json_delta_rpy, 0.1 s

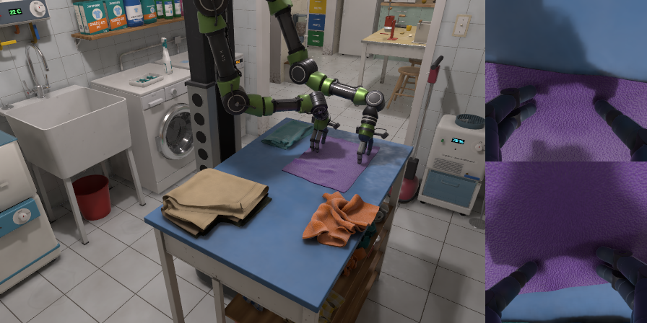R 368 133 878, -1 -2 -100, 1 -100 2, 69, tips 0 -43 145, 12 44 147, -12 43 146. L 568 133 879, 0 2 -100, 3 -100 -2, 68, tips 0 43 145, 12 -43 147, -12 -43 147. Base. Camera 916 -1221 1638, -51 70 -51, 82 57 -3

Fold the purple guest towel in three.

{"right": {"grip": 0.54}}
